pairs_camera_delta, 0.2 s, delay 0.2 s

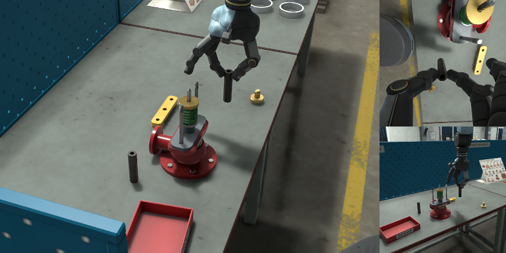R 97 -139 1279, -7 78 62, -94 -26 23, 15, tips 0 -21 176, 30 94 176, 0 17 178, -30 103 173. Camera 881, 1 -79 -61

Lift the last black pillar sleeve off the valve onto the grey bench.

position x=+22 y=+55 z=+79 rotation rx=+0.0 ry=+0.0 rz=+0.1 grip=-14 thumb thumb_x=+0 thumb_y=+9 thumb_z=-3 index index_x=+0 index_y=+0 index_z=+0 middle middle_x=+0 middle_y=-14 middle_z=-6 ring ring_x=+0 ring_y=+6 ring_z=-4
